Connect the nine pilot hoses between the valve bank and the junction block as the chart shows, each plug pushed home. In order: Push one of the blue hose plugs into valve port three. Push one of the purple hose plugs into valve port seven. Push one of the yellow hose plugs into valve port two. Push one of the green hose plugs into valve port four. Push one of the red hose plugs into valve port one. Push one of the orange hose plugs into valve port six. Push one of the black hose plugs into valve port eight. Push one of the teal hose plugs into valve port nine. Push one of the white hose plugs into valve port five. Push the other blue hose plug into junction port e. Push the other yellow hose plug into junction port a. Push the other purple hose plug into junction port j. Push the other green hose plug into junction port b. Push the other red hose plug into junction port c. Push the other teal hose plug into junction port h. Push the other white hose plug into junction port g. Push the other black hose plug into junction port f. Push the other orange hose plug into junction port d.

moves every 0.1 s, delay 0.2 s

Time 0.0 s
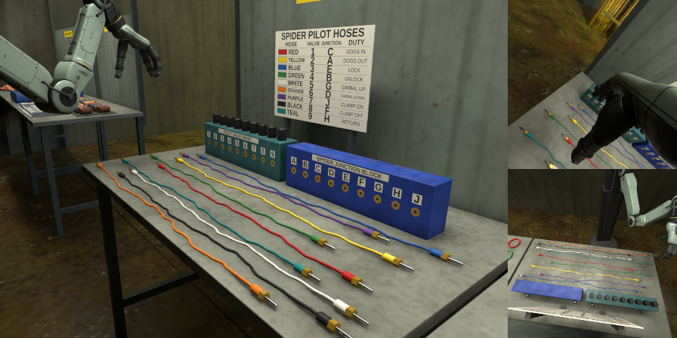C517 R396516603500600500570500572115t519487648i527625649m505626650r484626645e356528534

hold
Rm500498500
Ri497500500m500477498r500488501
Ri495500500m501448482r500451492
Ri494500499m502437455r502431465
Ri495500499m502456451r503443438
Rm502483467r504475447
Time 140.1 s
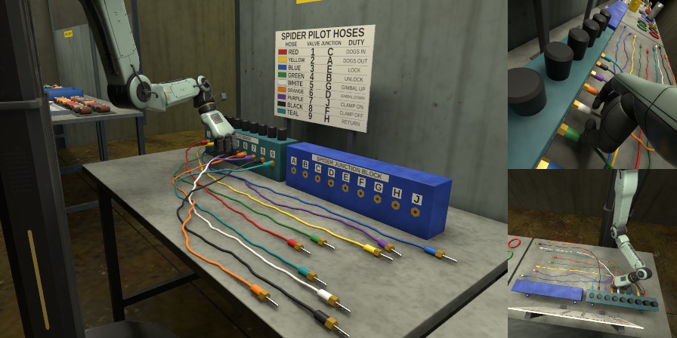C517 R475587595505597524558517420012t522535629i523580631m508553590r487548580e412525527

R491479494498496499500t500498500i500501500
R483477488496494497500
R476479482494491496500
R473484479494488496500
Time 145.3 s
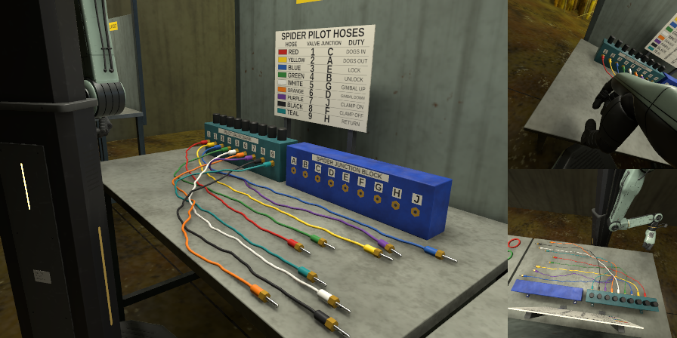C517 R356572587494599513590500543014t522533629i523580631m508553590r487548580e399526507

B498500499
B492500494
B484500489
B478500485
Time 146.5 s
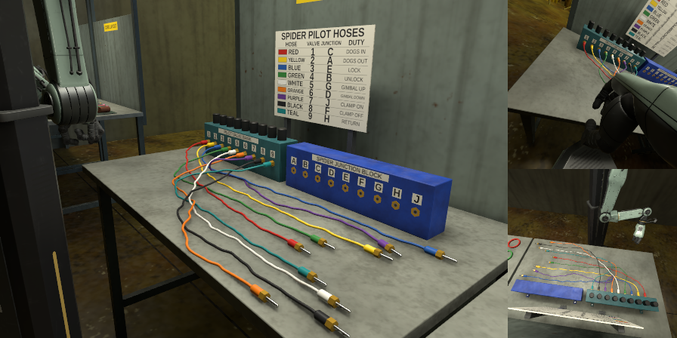C517 R359572554496599513596500528014t522533629i523580631m508553590r487548580e390526472

B438502461
B437502460
B436502459
B436503459
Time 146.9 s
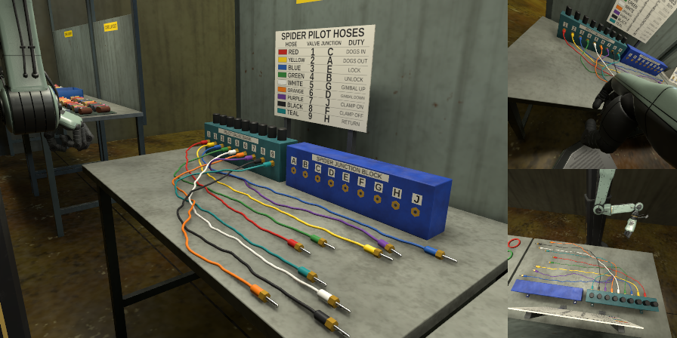C517 R359572533497599514598500518014t522533629i523580631m508553590r487548580e378526445

B437503459
B438502462
B440502464
B443502464
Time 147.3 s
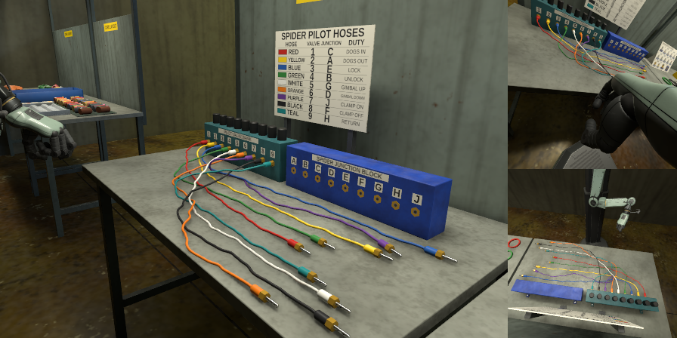C517 R354572506499599514600500504014t522533629i523580631m508553590r487548580e364526419

B446502466
B450502469
B455501472
B460501476
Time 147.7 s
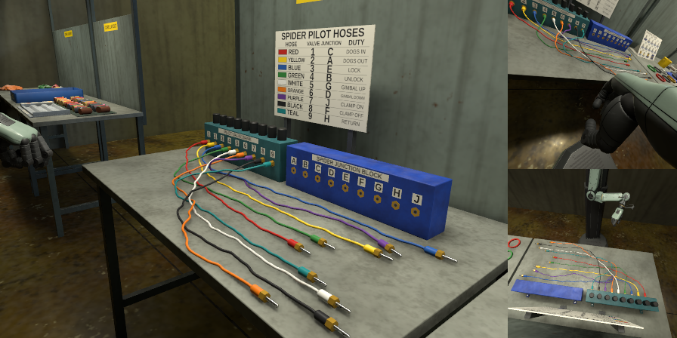C517 R348572487501599514600500494014t522533629i523580631m508553590r487548580e348526399

B466501478
B472501482
B477501486
R500500501 B484501490
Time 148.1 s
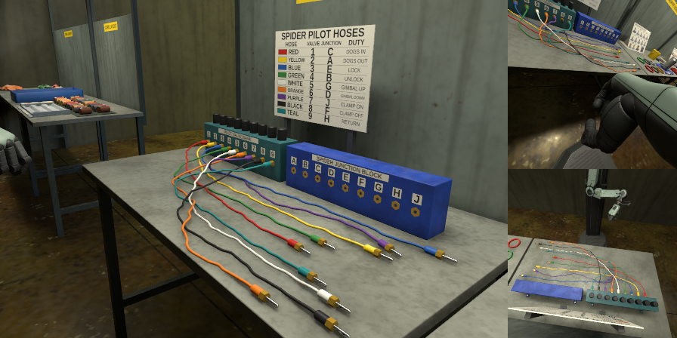C517 R344572476502599514599500488014t522533629i523580631m508553590r487548580e337526386

R500500501 B491500495
hold
B504500497
B511500494
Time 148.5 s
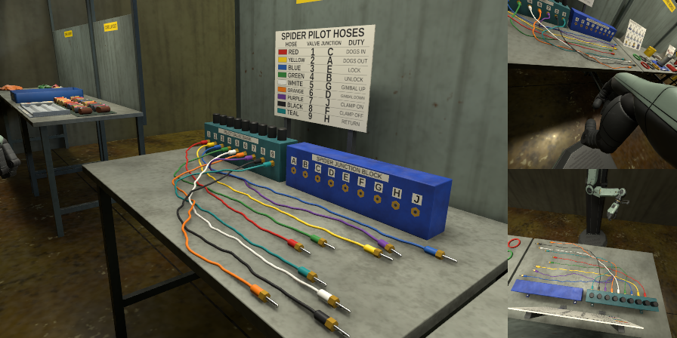C517 R342572473502599514599500486014t522533629i523580631m508553590r487548580e334526383

B518500490
B524500486
B530500482
B536500479
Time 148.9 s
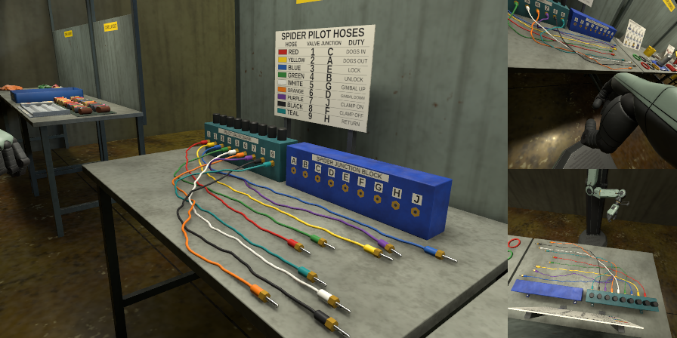C517 R350572477502599514599500484014t522533629i523580631m508553590r487548580e339526387

B542499476
B547499473
B550499472
B554499470
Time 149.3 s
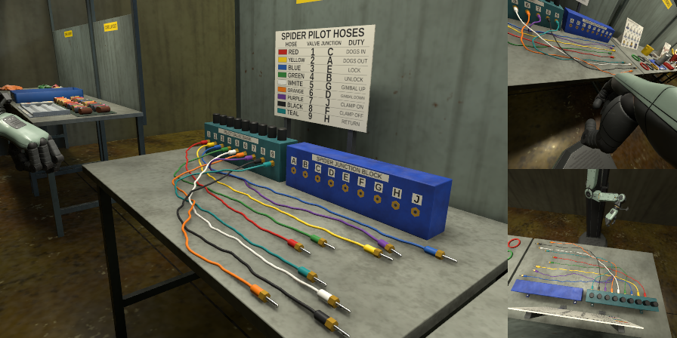C517 R370572486503599514597500477014t522533629i523580631m508553590r487548580e353526397

B558498468
B561498467
B562498467
B563498467
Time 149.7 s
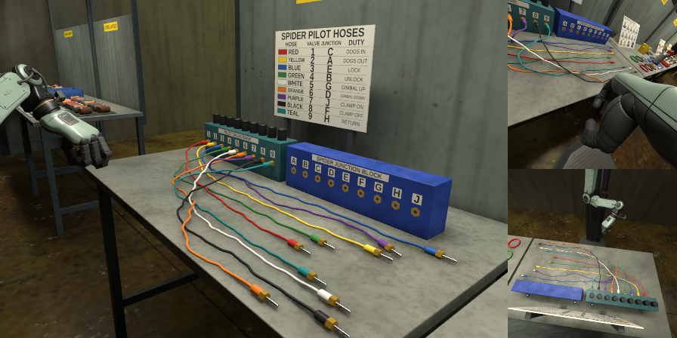C517 R403572497505599513594500466014t522533629i523580631m508553590r487548580e373526409

B564498466
B564498466
B563498466
B560498468
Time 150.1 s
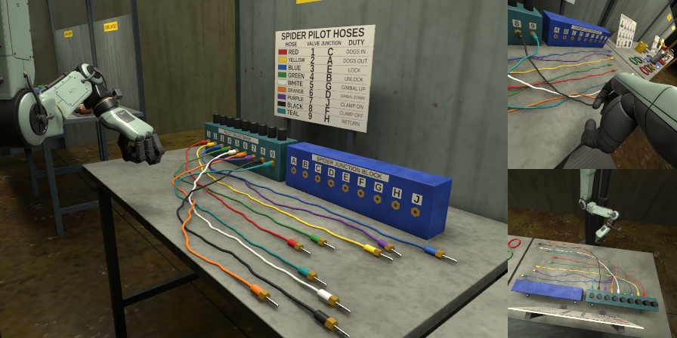C517 R432572504506599513591500458014t522533629i523580631m508553590r487548580e398526421

B558498469
B555498471
B552499473
B548499475
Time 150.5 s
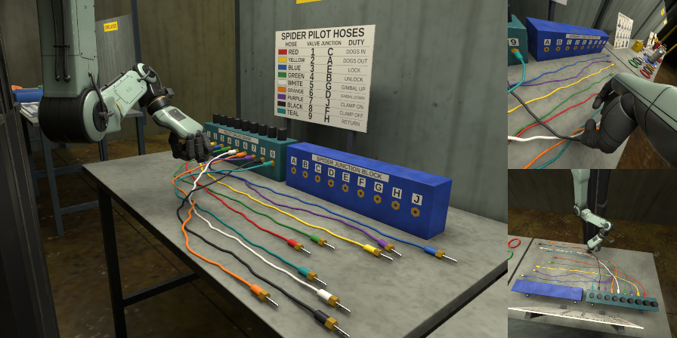C517 R464572509507599512586500449014t522533629i523580631m508553590r487548580e421526429

B543499476
B537499479
B531499484
B526499487
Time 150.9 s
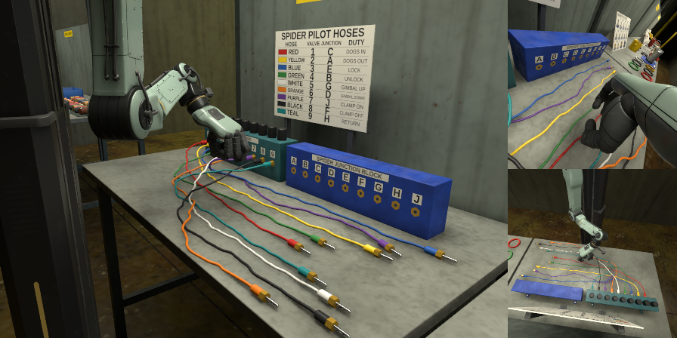C517 R489572510508599512582500442014t522533629i523580631m508553590r487548580e438526433

B520500491
B513500494
hold
hold
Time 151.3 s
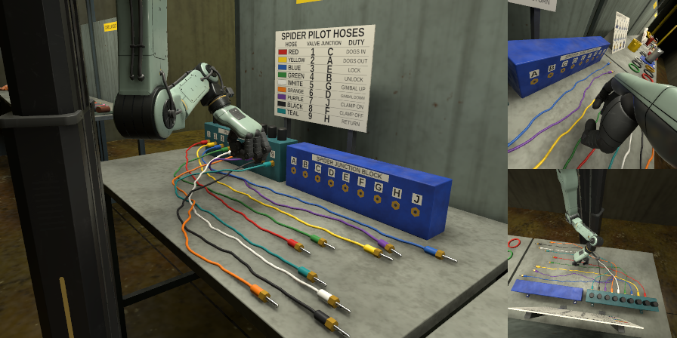C517 R498572510508599511580500440014t522533629i523580631m508553590r487548580e447526435

hold
hold
hold
hold
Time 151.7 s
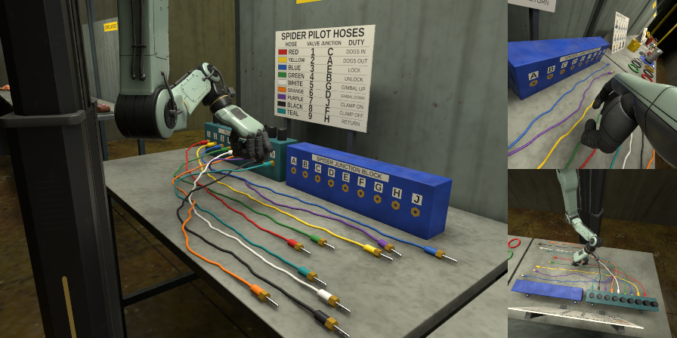C517 R497572510508599511580500440014t522533629i523580631m508553590r487548580e447526435

hold
hold
R505488497502503500500t500499500
R513480492503506500500t500498500i500502500
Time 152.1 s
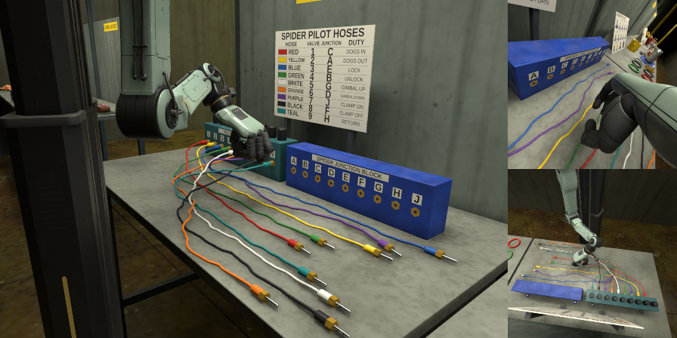C517 R498571510508599512580500440014t522533629i523580631m508553590r487548580e447526435

R526486484503509500500
R537497476502513500500
R540504470501515500500
R539507468500515500500
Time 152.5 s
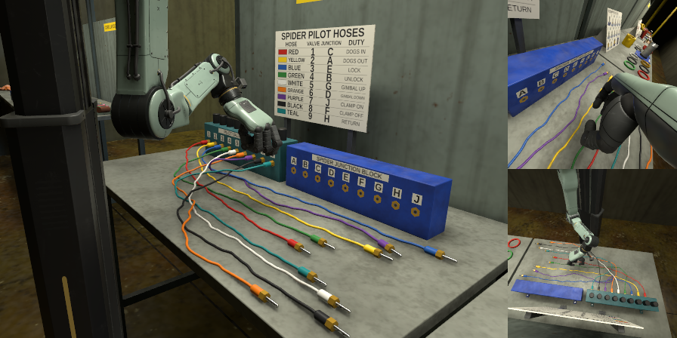C517 R508566503509598515571504430017t522531629i523582631m508553590r487548580e444526436

R539508469500514500500
R541508469501514499500
R542508468502514498500
R541508468502514497500
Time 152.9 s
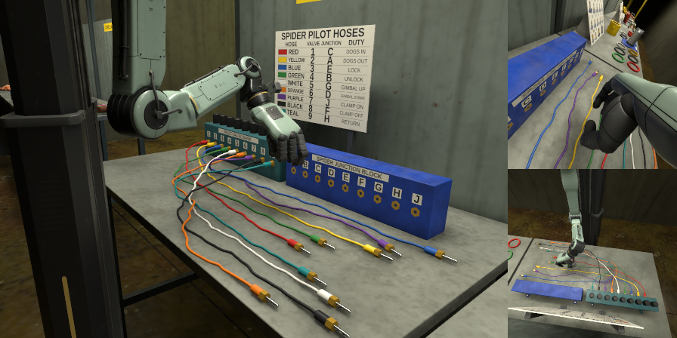C517 R528570487511598515552507415017t522531629i523582631m508553590r487548580e442527441

R541508467501514497500
R540508467501514497500
R541508468502515497500
R542509469501515498500
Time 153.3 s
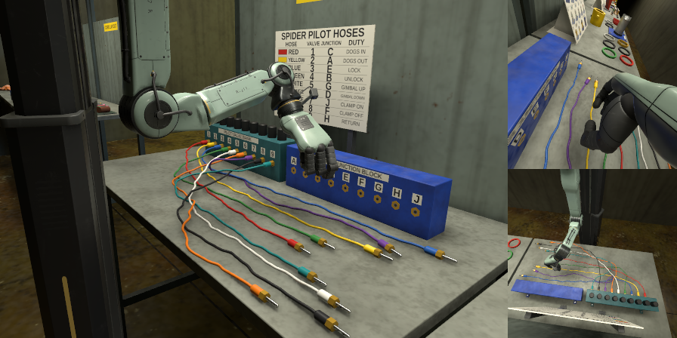C517 R546574472517597515534509406017t522531629i523582631m508553590r487548580e447528448

R542508469501515498500
R541507468501515498500
R541507467501515498500
R541508468501515498500
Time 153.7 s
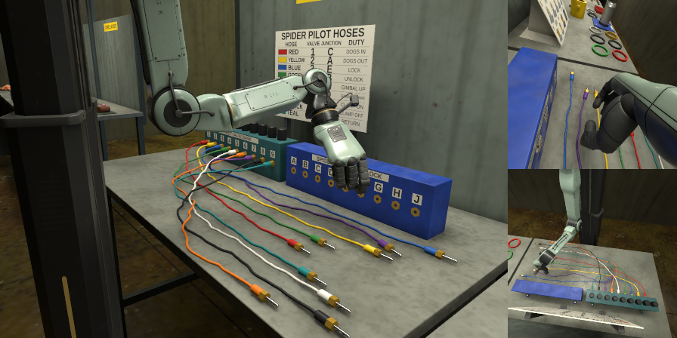C517 R562577460521597514515511402017t522531629i523582631m508553590r487548580e460527453

R542509469501515499500
R543509470501515499500
R540511469502515498500
R536515469502515498500
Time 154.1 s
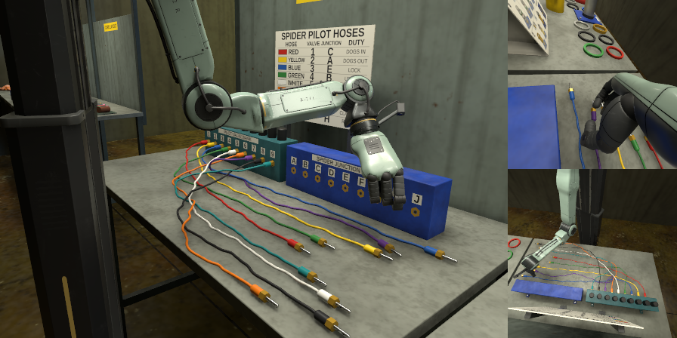C517 R580581445525596512492514401017t522531629i523582631m508553590r487548580e479523455

R524519477501513498500
R511522489500510499500
R502516497500506499500
hold
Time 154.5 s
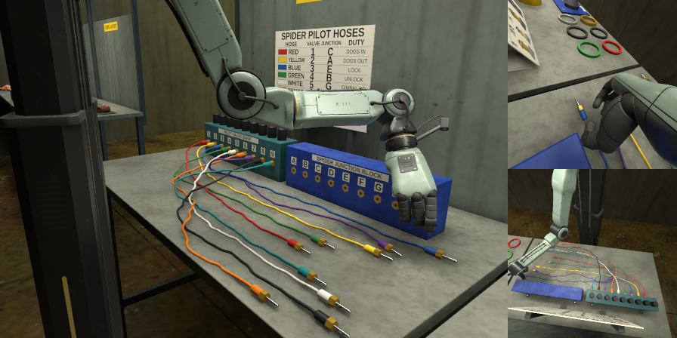C517 R591590435529595508473517405017t522531629i523582631m508553590r487548580e493518454

R499501501500500500500
hold
R501501500
R504506497501500503500
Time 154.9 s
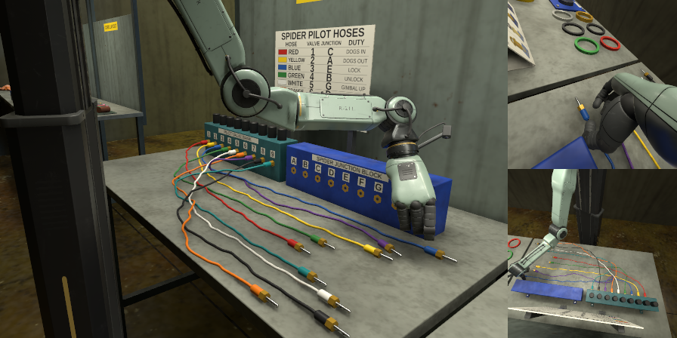C517 R591591435530595508472517405017t522531629i523582631m508553590r487548580e494518454

R506513493502500507500
R507518491502499508500
R506520492502499507500
R503518495502500504500
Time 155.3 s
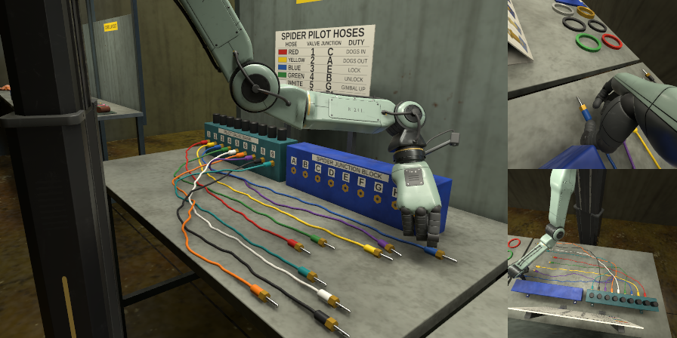C517 R592596433522597511472517406017t522531629i523582631m508553590r487548580e502514453

R500514499t500501500i500499500
R499508500t500505500i500495500
R500502500i500495500
R500501500500501500500i500495500
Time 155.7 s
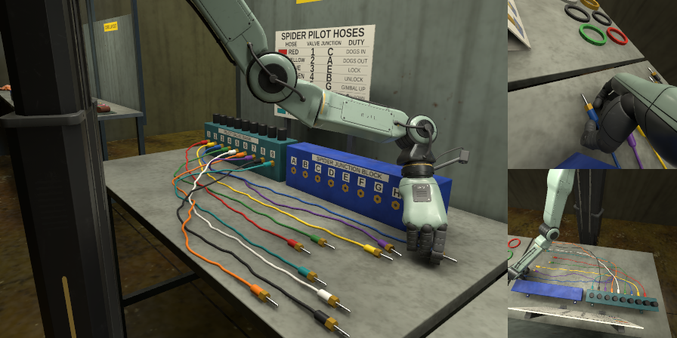C517 R593602432519597512471517406014t522533629i523580631m508553590r487548580e507510452

Ri501495500
Rt500498500i501495500
Rt500500499i500498499m500500499r500500499
Rt501504497i501496497m500500496r500500497
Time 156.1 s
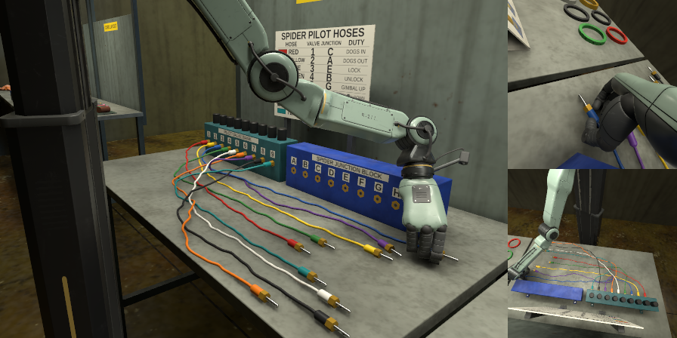C517 R593603431519597512470517406009t522535629i524574631m508553590r487548580e508510452

R500500500500501500500t501509496i501494496r500500496
Rt501506498i501494497m500500496r500500496
Rt500507498i501493498m500500496r500500496
Rt500507498m500500496r500500497
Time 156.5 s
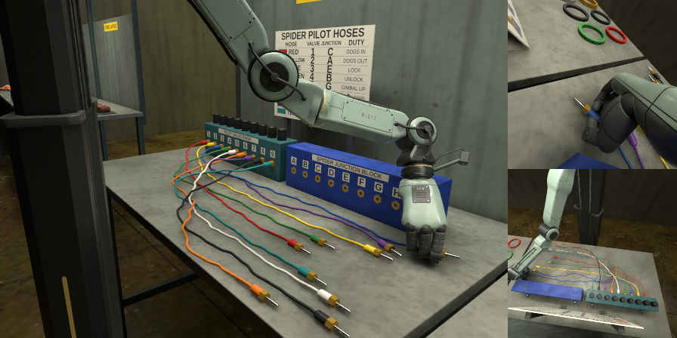C517 R593603431519597512469517406004t523538627i525570628m508553585r487548575e508510452

Rt501508497i501494498m500500496r500500497
Rt501509497i501493498m500500496r500501497
Ri501492498m500500496r500501497
R500500500t501509496m500500497r500501497
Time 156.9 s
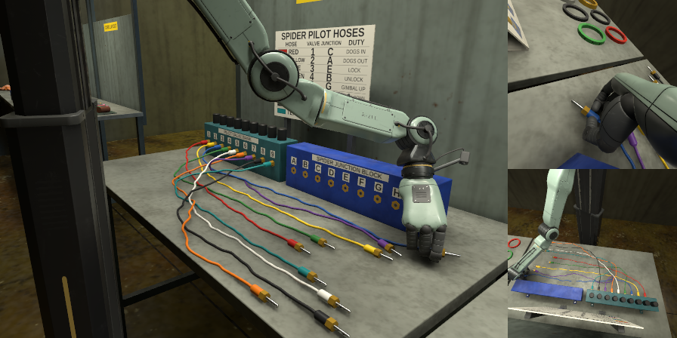C517 R593602431519597512469517406003t522539628i524570629m508553580r487548571e508510452

R500499500m500501497r500501498
R500498501
R500494500r500502499
R500490500
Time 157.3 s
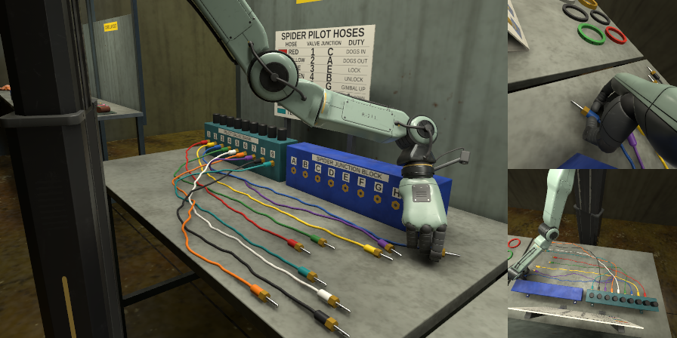C517 R593602432519597512469518406003t522539628i524569630m508554576r487550568e508510452

R499484499500499500500
R498478498500498500500
R497483498
hold
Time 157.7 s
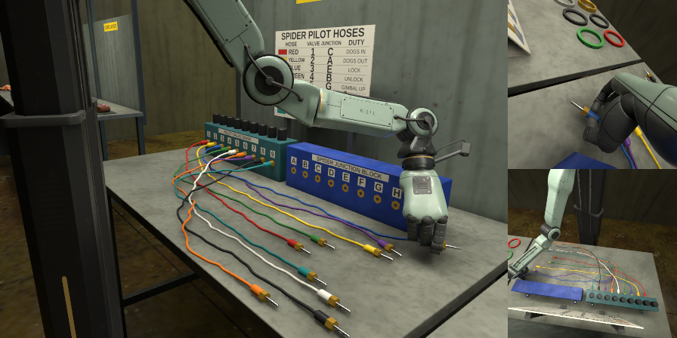C517 R593595431519597512471518406003t522539628i524569630m508554576r487552568e504513452

hold
R501500500
hold
hold
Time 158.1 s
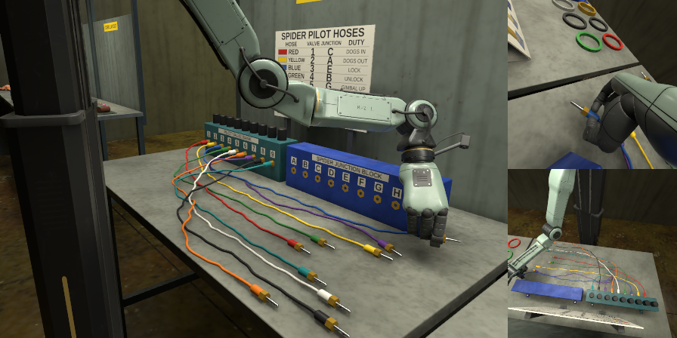C517 R592594431518597512471517406003t522539628i524569630m508554576r487552568e503513452

R499487501500497500500
R497476504500493500500
R487477512501489500500
R477483521501486500500
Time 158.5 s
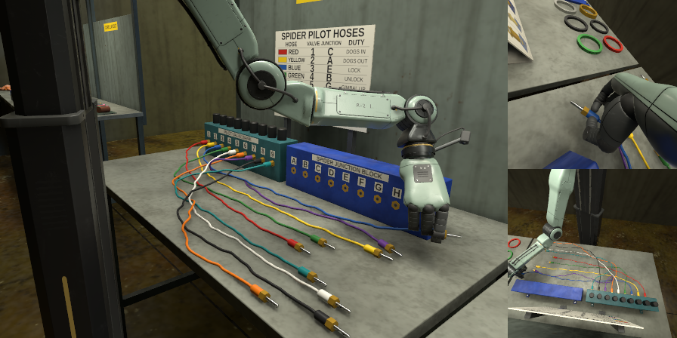C517 R592588432518597513476517405003t522539628i524569630m508554576r487552568e500515452

R469490527501484500500
R464495530501483500500
R462498532501483500500
R463498532501483501500
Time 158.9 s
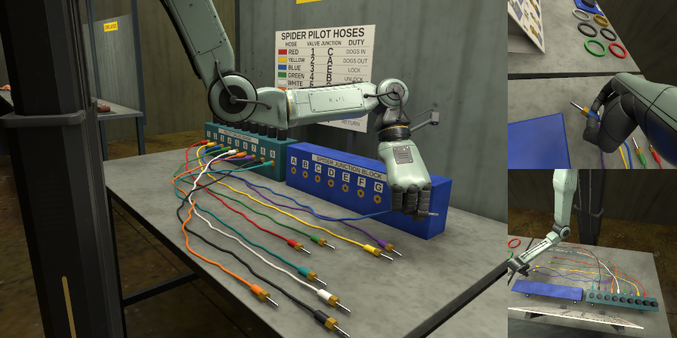C517 R577583445514597519501519402003t522539628i524569630m508554576r487552568e482523454

R463498532501483501500
R463499532502483500500
R462499532502483500500
R462498532501483500500
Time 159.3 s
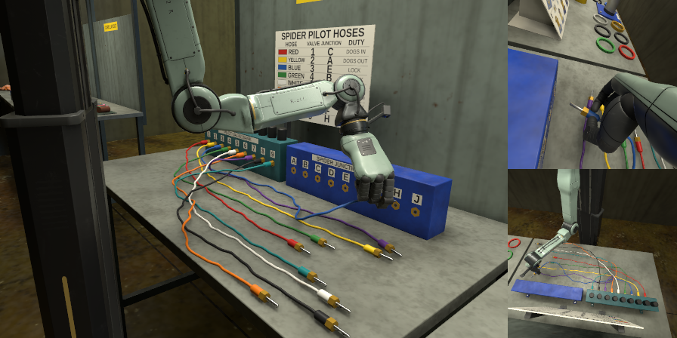C517 R563582457510597522523519405003t522539628i524569631m508554576r487552568e463527453

R463498532501483500500
R464499532501483501500
R470505530501483501500
R478512528502483500500
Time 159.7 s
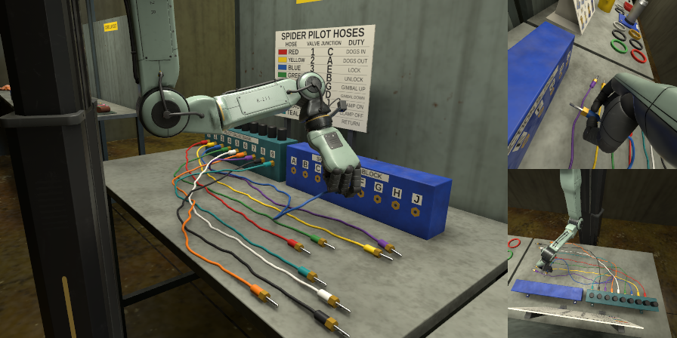C517 R546581473503597524549519415003t522539628i524569631m508554576r487552568e448528449

R489517521502486500500
R499520513501489501500
R503515507501494501500
hold
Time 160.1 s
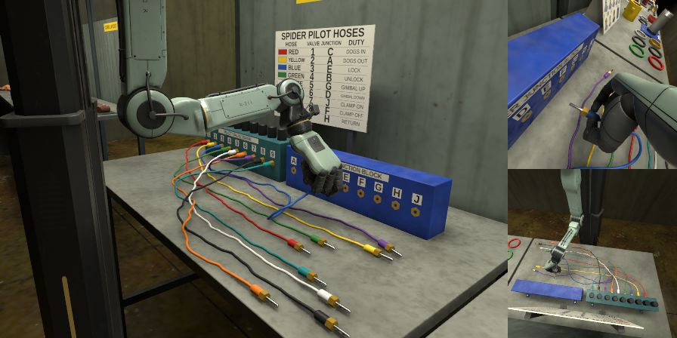C517 R541587481498597525564520426003t522539628i524569631m508554576r487552568e443527447

hold
Rt503509496
R500500500
R504501503501501498500
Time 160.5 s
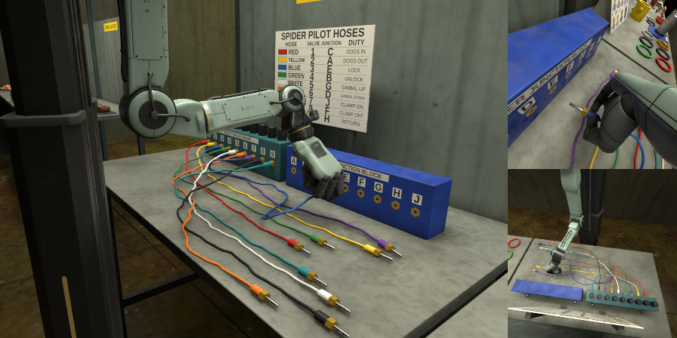C517 R542589481498597526565521427003t522539628i524569631m508554576r487552568e444527447

R508502506503503497500
R511502509504504496500
R513502510503505496500
R512501510502504497500
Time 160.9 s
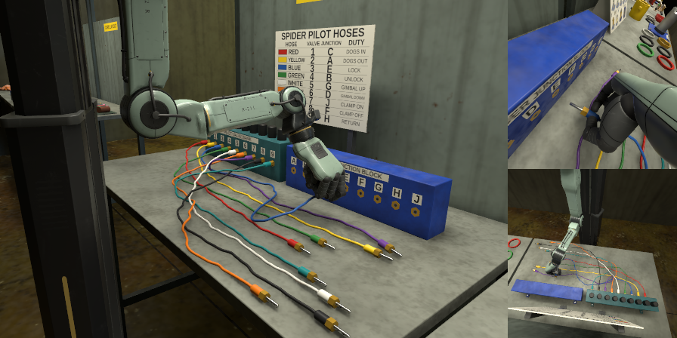C517 R545589484503596529563521425003t522539628i524569631m508554576r487552568e445527447

R510500508
R509499506501500499500
R508500506
R506500505
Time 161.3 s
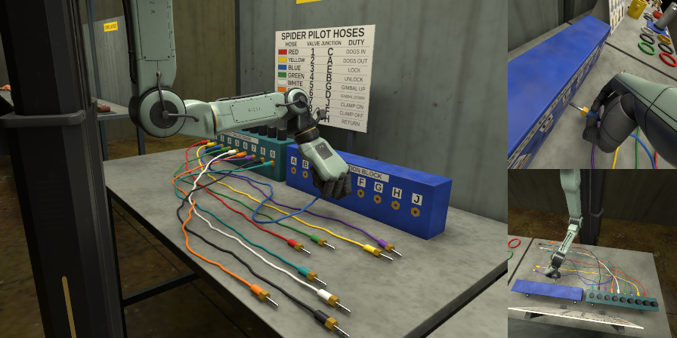C517 R551590488506595531561521424003t522539628i524569631m508554576r487552568e449528449

R505499504
R503500502
hold
hold
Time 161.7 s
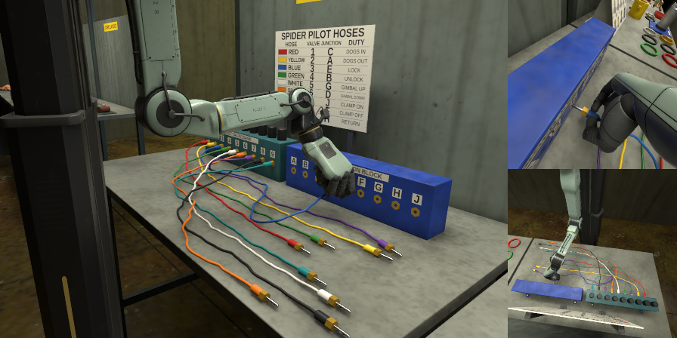C517 R553590489507595531561521424003t522539628i524569631m508554576r487552568e451528451

R503499502
R506500505
R508500506t502508497i501493496
R508499507t501506498i501495497
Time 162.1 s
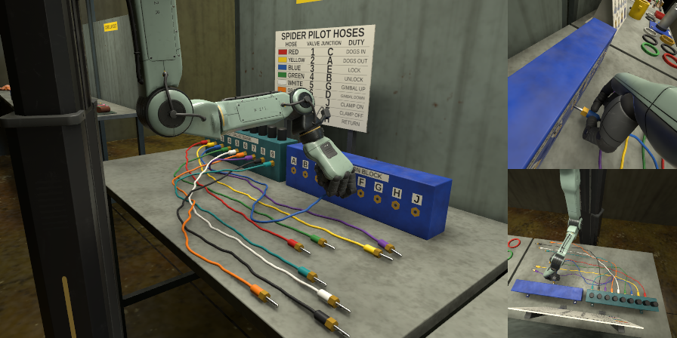C517 R553590490506595531561521423003t522540628i524569631m508554576r487552568e453528451

Rt500502499i500498499
R501499502t500499500i500501500
R499499501
R496498499499500501500t501498500i500501500
